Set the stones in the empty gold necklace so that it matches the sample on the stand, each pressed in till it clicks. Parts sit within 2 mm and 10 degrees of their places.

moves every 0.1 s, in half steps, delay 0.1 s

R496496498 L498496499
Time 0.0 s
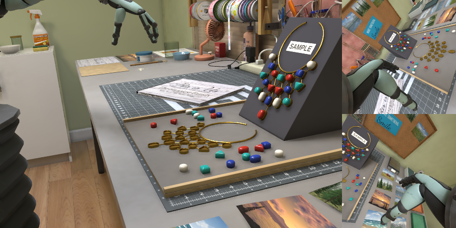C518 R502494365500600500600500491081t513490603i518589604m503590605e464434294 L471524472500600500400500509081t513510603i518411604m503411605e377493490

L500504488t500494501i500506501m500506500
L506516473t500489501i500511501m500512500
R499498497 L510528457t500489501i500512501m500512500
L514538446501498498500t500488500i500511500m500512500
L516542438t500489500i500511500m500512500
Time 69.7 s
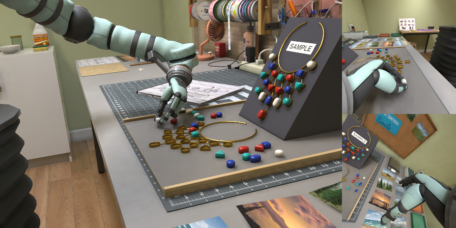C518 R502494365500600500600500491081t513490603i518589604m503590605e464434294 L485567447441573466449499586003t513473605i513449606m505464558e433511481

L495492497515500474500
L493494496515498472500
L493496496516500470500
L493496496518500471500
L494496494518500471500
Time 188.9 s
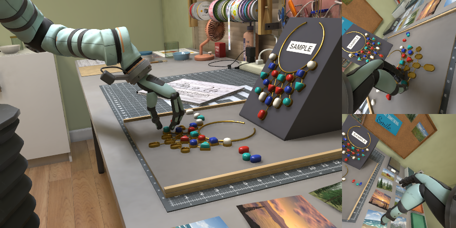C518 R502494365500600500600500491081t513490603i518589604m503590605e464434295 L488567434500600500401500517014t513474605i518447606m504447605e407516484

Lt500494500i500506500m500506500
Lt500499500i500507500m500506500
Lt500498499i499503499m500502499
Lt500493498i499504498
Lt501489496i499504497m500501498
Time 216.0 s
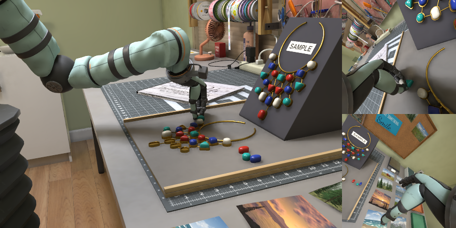C518 R502494365500600500600500491081t513490603i518589604m503590605e464434295 L507570458500600500453500412015t513475605i518449606m503446606e425539458

Lt501492499i499500499
hold
L496492498t500495499i500502499
L496486498
L498478499
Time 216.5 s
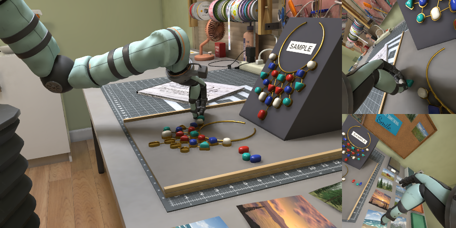C518 R502494365500600500600500491081t513490603i518589604m503590605e464434295 L507569458500600500452500412014t513473605i518448605m503446606e425539458

L497472494500502500500e508496502
L495472484500508500500e503496504
L491476470500516500500
L483482452500526500500
L478488437500532500500
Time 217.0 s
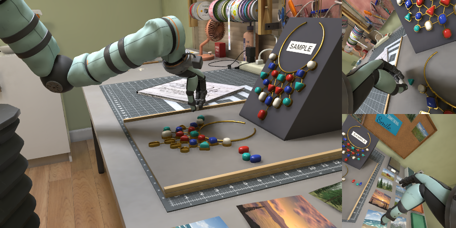C518 R502494365500600500600500491081t513490603i518589604m503590605e464434295 L506563453500600500445500417013t513473605i518448605m503446606e425539458

L476488427500532500500e489506499
L476492420500532500500e493506496
L474498419500532500500m501504499e495506493
L474502419500532500500t499495499e495504493
L474506419499532502500e499504493
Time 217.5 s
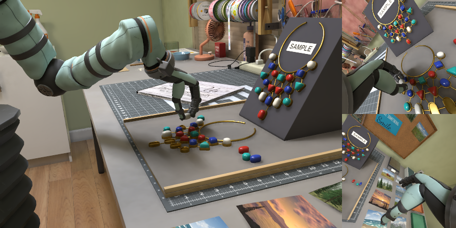C518 R502494365500600500600500491081t513490603i518589604m503590605e464434295 L499562432500600501422501438013t513473605i518448605m503446606e421540457

L475508425497532501500e501500498
L478508436498532499500e503496506
L483508452500528500500e506494510
L490506469499520502500e507494508
L495500481499512502500e504494505
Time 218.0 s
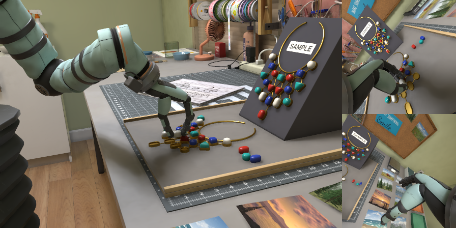C518 R502494365500600500600500491081t513490603i518589604m503590605e464434295 L494565415500600501407500463013t512473605i518448605m504446606e421540458

L496498491e504496502
hold
L498498499
hold
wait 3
L496506498500504500500
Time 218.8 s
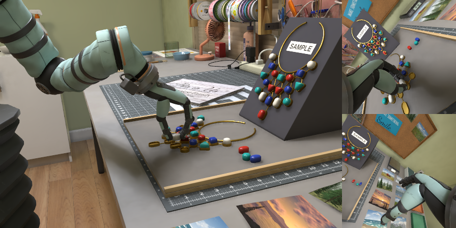C518 R502494365500600500600500491081t513490603i518589604m503590605e464434295 L494566414500600500406500466013t512473605i518448605m504446606e421540458

L496514500501508498500
L496514500501506498500
L498508499
L498502499
hold
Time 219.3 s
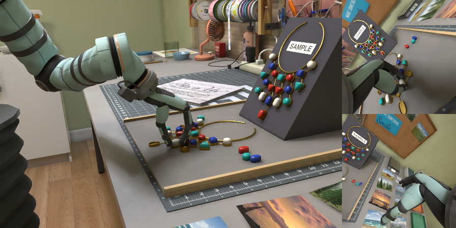C518 R502494365500600500600500491081t513490603i518589604m503590605e464434295 L493569414500600501405501470013t512474605i518449605m504447605e421538461

Lt501494499m500503499
hold
Lt501495499i500501500m500502499
Lt500498499i500501500m500501500
L498498499t499500500i500499500m500499500
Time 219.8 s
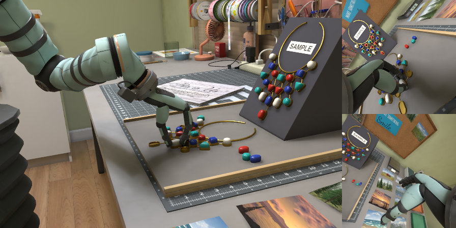C518 R502494365500600500600500491081t513490603i518589604m503590605e464434295 L493569414500600501405501470014t513474605i518449605m504447605e421538461

Lt499501500i500498500
L498496499t499502500i500497500m500497501
Lt500502500i500497500m500496501
L498494499t500502499
L498490499500498500500i500499500
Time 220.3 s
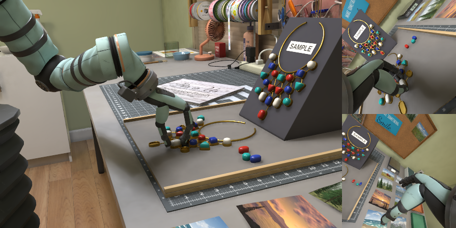C518 R502494365500600500600500491081t513490603i518589604m503590605e464434295 L493569414500600500405500470019t512477605i518446605m504445605e421538461

L497488501500494500500t500501500i500501500m500498500
L497490501t500501500i499500500m500501500
hold
Li500499500
hold
Lt500496500i500502501m500503500
Lt500494500i500504501m500506500
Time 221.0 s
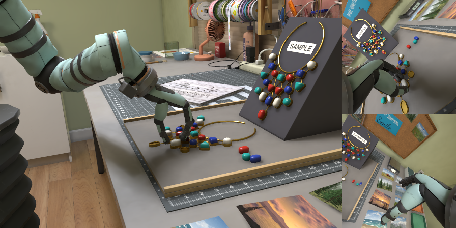C518 R502494365500600500600500491081t513490603i518589604m503590605e464434295 L493567414500600500406500467021t512478605i518445605m504444605e420539459

Li500505500
Lt500495500i500507500m500506500
Lt500495500i500507500m500506500
Lt500499500i500505500m500506500
Lt501496498i500503498m500501498
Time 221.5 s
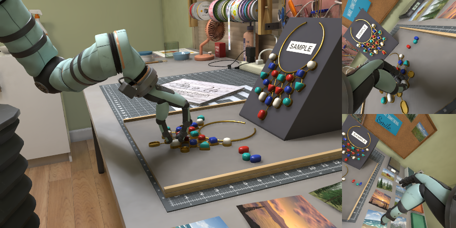C518 R502494365500600500600500491081t513490603i518589604m503590605e464434295 L493567414500600500406500467009t512472605i518451606m504451606e420539459

Lt501493497i499505497m500502497
L496500498m500501498
L496506498t500494498m500502499
L496512498t500495499
L498520499
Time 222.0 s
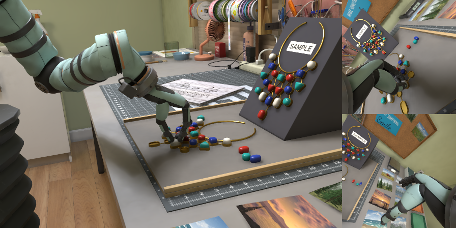C518 R502494365500600500600500491081t513490603i518589604m503590605e464434295 L493567414500600500406500467005t513469603i518452605m503452605e420539459

L498524499
L498524499
hold
L498512499
L498500499
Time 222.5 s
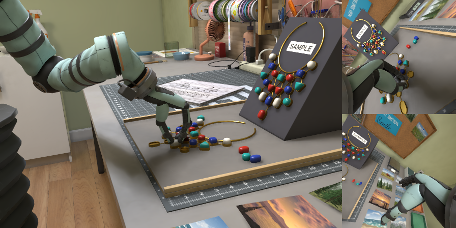C518 R501494365500600500600500491081t513490603i518589604m503590605e464435295 L493568414501600501406501467005t513470604i518452605m503452604e420539459

L498498499
hold
hold
hold
Lt501496499i500504499
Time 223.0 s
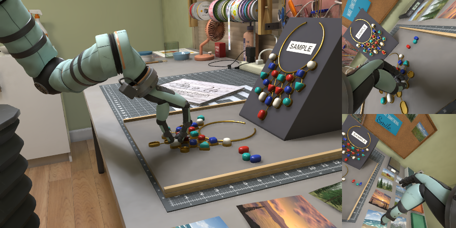C518 R502494365500600500600500491081t513490603i518589604m503590605e464434295 L493567414500600500406500467005t513469604i518452605m503452605e420540459

L498498499t500499500i500501500m500501500
Lt500501500i500499500m500499500
L498496499t500502500i500498500
L498486499t500503500i500498500m500497500e507496504
L498476499t500503500i500497500m500497500
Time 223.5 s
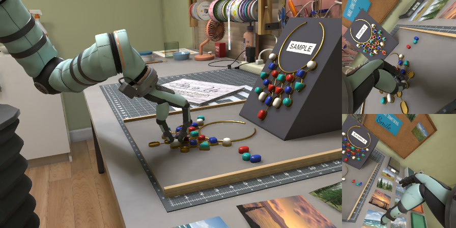C518 R502494365500600500600500491081t513490603i518589604m503590605e464434295 L493567414500600500406500467006t513470604i518451605m503451605e420540459

L497472501500506500500t500504500i500496500m500496500
L496474500500514500500m500497500
L496484503500522500500
L497492505500530500500i500499500
L497494510500534500500t500501501i500499500m500499500
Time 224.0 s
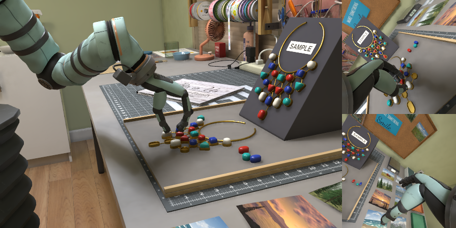C518 R502494365500600500600500491081t513490603i518589604m503590605e464434295 L493562414500600500403500477015t512474604i518447605m503447605e421536463

L496494511500534500500
L494494511498534499500
L495494509498534499500
L497494510500534500500
L497494510500534500500
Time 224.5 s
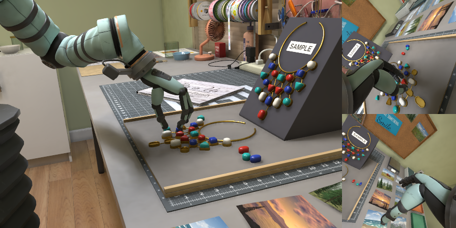C518 R502494365500600500600500491081t513490603i518589604m503590605e464434295 L492561418500600500400500510017t512476605i518446605m503446605e420525476

L494496511500534500500
L494498511500534500500
L497496510500534500500
L497496510500534500500
L495498509500534500500
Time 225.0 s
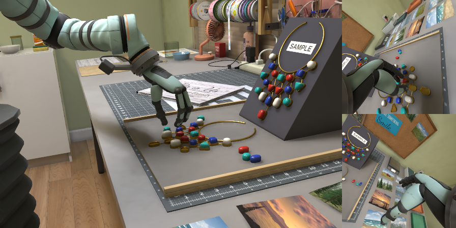C518 R502494365500600500600500491081t513490603i518589604m503590605e464434295 L492561421500600500409500542017t512475605i518446605m503446605e419514484

L495498509500534500500
L496498511500534500500
L496498511500534500500
L495500509502534501500
L495498509502534501500
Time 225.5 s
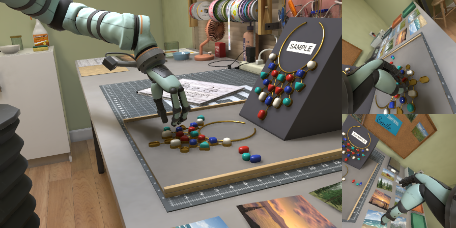C518 R502494365500600500600500491081t513490603i518589604m503590605e464434295 L491561424500600500428500569017t512475605i518446605m503446605e421503489

L494498511500534500500
L497500510500534500500
L497500510500534500500
L496498507500532500500
L496498503500526500500
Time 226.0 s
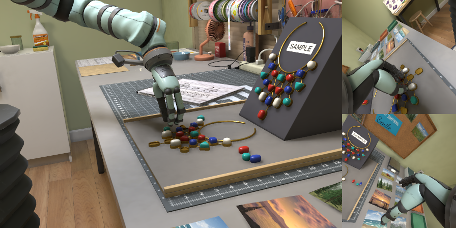C518 R502494365500600500600500491081t513490603i518589604m503590605e464434295 L490562427500600500454500589017t512475605i518446605m503446605e425498490

L497498501500518500500
L497498501500510500500
hold
L498498499
hold
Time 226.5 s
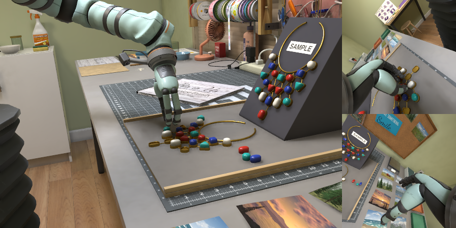C518 R502494365500600500600500491081t513490603i518589604m503590605e464434295 L490562428500600499468501595017t512475605i518446605m503446605e426499489

hold
L489506499
L482514499503498499500
L487520499
L494526499500500500500
L496520498
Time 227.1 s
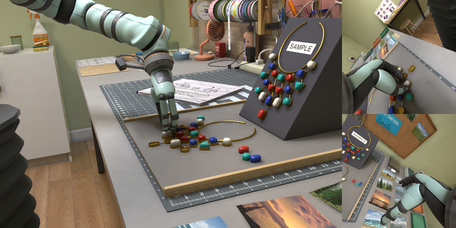C518 R502494365500600500600500491081t513490603i518589604m503590605e464434295 L488566428500600501467500594017t512475605i518446605m503446605e425500489

L498510499
hold
hold
hold
Lt500494500i500505500m500505500
hold
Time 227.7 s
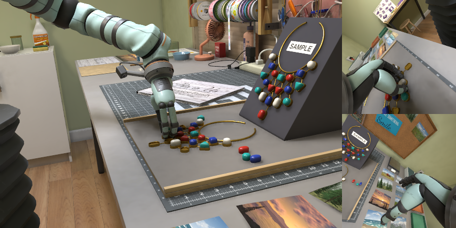C518 R502494365500600500600500491081t513490603i518589604m503590605e464434295 L488569428500600500467500594017t512475605i518446605m503446605e424502488

Lt500494500i500505500m500505500
Lt500494500i500501500m501500500
Lt501495498i499503499m500501499
Lt501494498i499504499m500502499
L498496499t501495498
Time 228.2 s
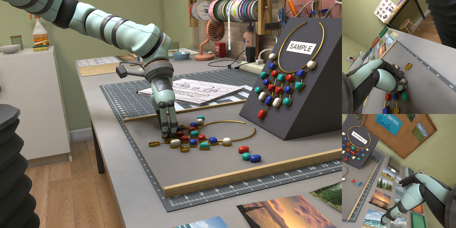C518 R502494365500600500600500491081t513490603i518589604m503590605e464434295 L488569428500600500467500594009t512470605i518449606m503448605e424502488

L498494499
L496492498i500504498
L497490496
L499490497
L498492499
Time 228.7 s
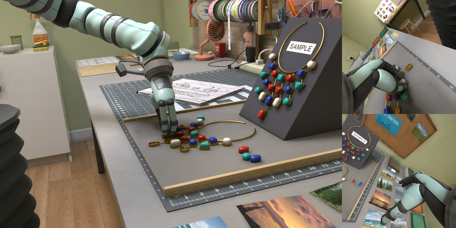C518 R502494365500600500600500491081t513490603i518589604m503590605e464434295 L488568428500600500467500594008t513470605i518449605m503449605e424502489

L498494499
hold
L498496499
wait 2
L497488496
L497482496
hold
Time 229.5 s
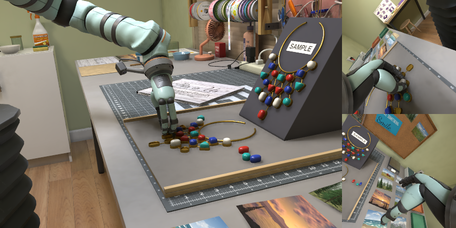C518 R502494365500600500600500491081t513490603i518589604m503590605e464434295 L488567428500600500467500594008t513470605i518449605m503449605e425501489

hold
hold
L498498499t499495498
hold
hold
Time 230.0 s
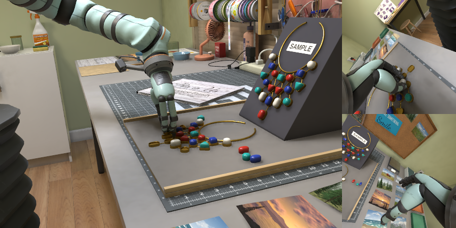C518 R502494365500600500600500491081t513490603i518589604m503590605e464434295 L488566428500600500467500594008t512470605i518450605m503449605e425500489

hold
L497506501
L497514501
L497512501
L497508501
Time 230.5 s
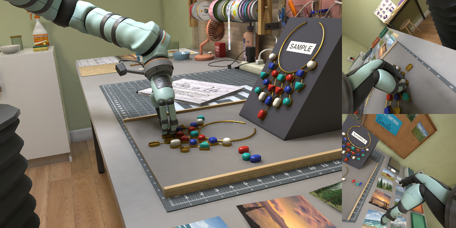C518 R502494365500600500600500491081t513490603i518589604m503590605e464434295 L488568428500600500467500594008t512470604i518450605m503449605e424501489

hold
hold
L498500499
hold
Lt501496499i500502500
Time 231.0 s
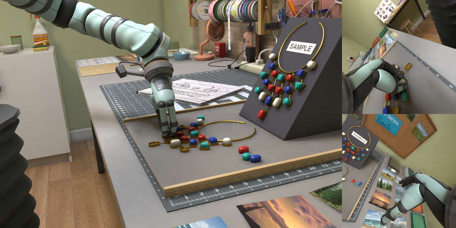C518 R502494365500600500600500491081t513490603i518589604m503590605e464434295 L488569428500600500467500594008t512470604i518450605m503450605e424502488

Lt500499500i500501500m500501500
L498498499t500501500i500499500m500499500
L498496499t499501500m500498500
Lt500502500i500498500m500497501
L498494499m500498500
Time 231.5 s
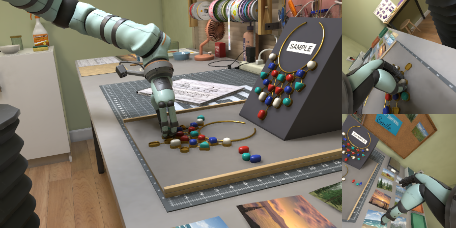C518 R502494365500600500600500491081t513490603i518589604m503590605e464434295 L488569428500600500467500594011t512472605i518448605m503448605e424502488

Lt500501500
L496490498m500501500
L496488498t500501500i500501500m500501500
L499492497m501500500
L500494496t501501500i500501500m500499500
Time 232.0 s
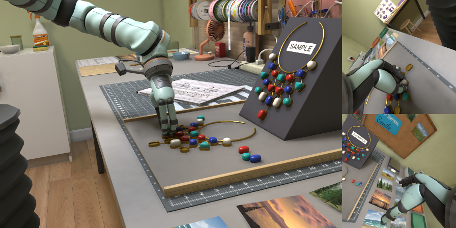C518 R502494365500600500600500491081t513490603i518589604m503590605e464434295 L488567428500600500467500594013t512473605i518447605m503448605e424501489

Lt501501500i500499500
Li500499500
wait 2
Lt500494500i500505500m500505500
hold
Li500506500
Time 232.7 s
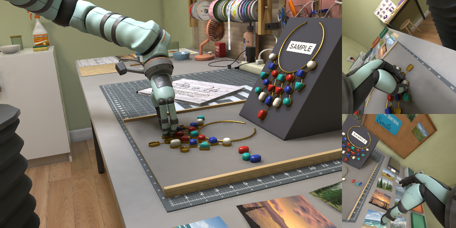C518 R502494365500600500600500491081t513490603i518589604m503590605e464434295 L488567428500600500467500594010t513472605i518449606m503449605e425501489

Lt500495500i500506500m500505500
Lt500495500i500506500m500505500
Lt500500499i500501499m500505500
Lt500495498i499504498m501500499
Lt501492497i499505498m501501499
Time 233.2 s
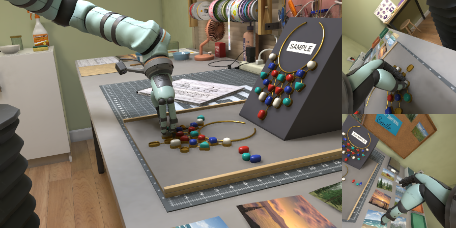C518 R502494365500600500600500491081t513490603i518589604m503590605e464434295 L488567428500600500467500594002t513469605i518454606m503454606e425501489

L498504499m501501498
L498512499t500495498i500502499
L498518499t500495498i500504498
L498524499t500494498
L499528502
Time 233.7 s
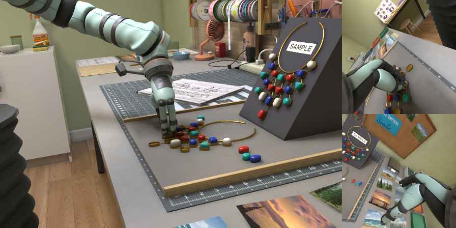C518 R501494365500600500600500491081t513490603i518589604m503590605e464434295 L488568428501600500467500594000t513467604i518456605m504453604e425502488

hold
L499520502
L499504502
L497498501
hold
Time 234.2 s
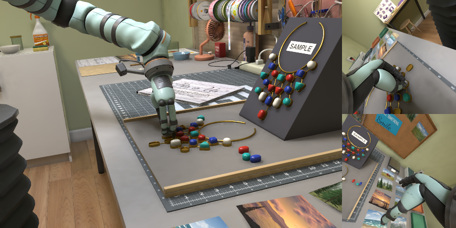C518 R502494365500600500600500491081t513490603i518589604m503590605e464435295 L488568428500600500467500594000t513467604i518456605m504453605e425502488

L497500501500500500500
hold
L498500499t500495499m500503499
Lt500498499i500502499m500501499
L498498499t500500499i500499500m500499500
Lt500501500
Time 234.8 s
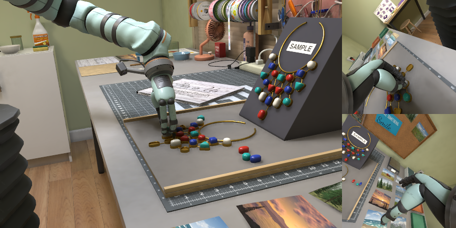C518 R502494365500600500600500491081t513490603i518589604m503590605e464434295 L488567428500600500467500594000t513466604i518455605m504453605e425501489

L498496499t500502500i500498500m500498500
L498490499t500503500i500497500m500497500
L496480498t500503500i500496500m500496500
L505470482t500506500i500493500m500495500
L517466457t500506501
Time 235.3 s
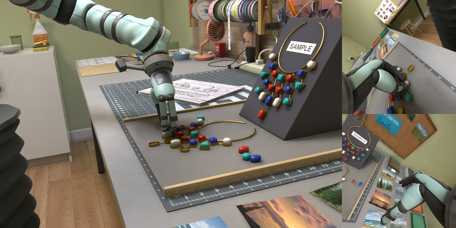C518 R502494365500600500600500491081t513490603i518589604m503590605e464434295 L488565428500600500467500594007t513469604i518451605m504449605e425500489

L526474441t500505501
L529492436
L521504450t500502500
L508502477
L498498495
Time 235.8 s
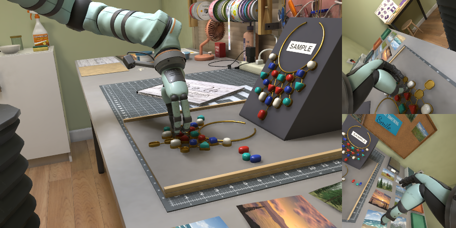C518 R502494365500600500600500491081t513490603i518589604m503590605e464434295 L495562414500600500467499594016t513475604i518446605m504446605e435504484

hold
hold
hold
hold
L491506500
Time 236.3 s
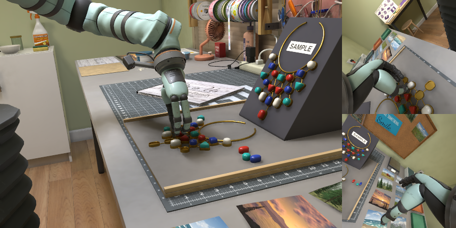C518 R502494365500600500600500491081t513490603i518589604m503590605e464434295 L494562414500600500467500594017t513476604i518446605m504446605e435505483

L483514502
L486522501
L493526501
L498520499
L499510497
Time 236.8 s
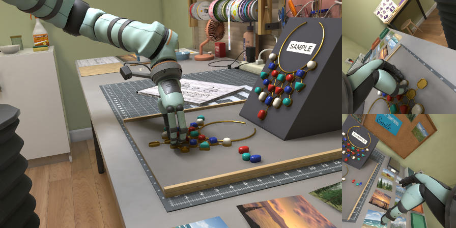C518 R502494365500600500600500491081t513490603i518589604m503590605e464434295 L492568415500600500467500594017t513476604i518446605m504446605e433507483

hold
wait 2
Lt500495500i500503500m500504500
hold
Li500504500
Lt500496500i500504500m500504500
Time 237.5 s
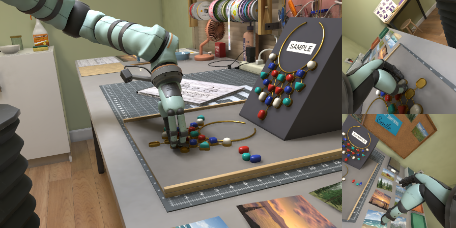C518 R502494365500600500600500491081t513490603i518589604m503590605e464434295 L492569414500600500467500594012t513473604i518448605m504448605e433508483

Lt500501500i500504500m500499500
Lt500497499i500501500m500500499
Lt500495498i499501499m500501499
hold
L498496499t501496499i500502499
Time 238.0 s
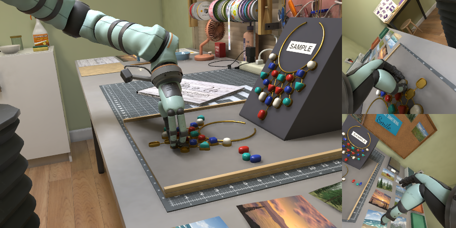C518 R502494365500600500600500491081t513490603i518589604m503590605e464434295 L492569414500600500467500594009t513471604i518450605m504449605e433508483

L498494499i500503499
L498490499m500502500
L498490499
L498490499
hold
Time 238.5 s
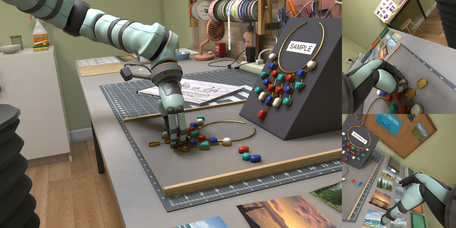C518 R502494365500600500600500491081t513490603i518589604m503590605e464434295 L492568415500600500467500594009t513471604i518449605m504449605e433508483

L497494496
hold
L498496499
hold
hold
L499490497
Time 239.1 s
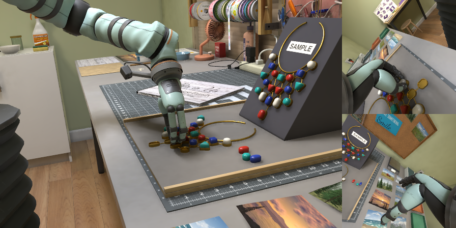C518 R502494365500600500600500491081t513490603i518589604m503590605e464434295 L492567415500600500467500594009t513471604i518450605m504449605e433507483

L497484496
L497488496500502500500t499497499
L498496499
hold
Lt500496499m500502499
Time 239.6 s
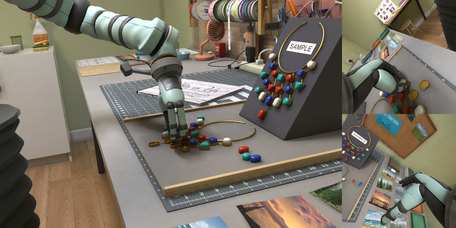C518 R502494365500600500600500491081t513490603i518589604m503590605e464434295 L492566414500600500468500595009t513471604i518450605m504449605e433506483

hold
hold
L498506499500502500500
L498514499500504500500
L496512498
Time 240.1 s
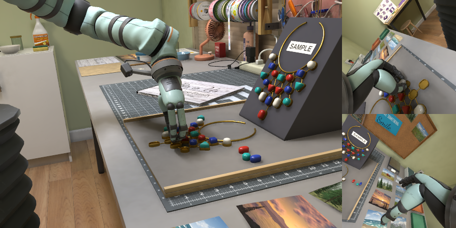C518 R502494365500600500600500491081t513490603i518589604m503590605e464434295 L492567414500600500468500595008t513471604i518450605m504450605e433507483

L496508498
hold
L498498499
hold
hold
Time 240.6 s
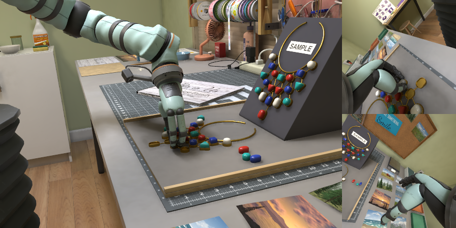C518 R502494365500600500600500491081t513490603i518589604m503590605e464434295 L492569414500600500470500595008t513471604i518450605m504450605e433508483

Lt500498500i500501500m500501500
L498496499t500499500i500501500m500501500
L498494499t500501500i500499500m500499500
Lt500502500i500498500m500498500
L498494499t500502500i500497500m500497500
L498494499
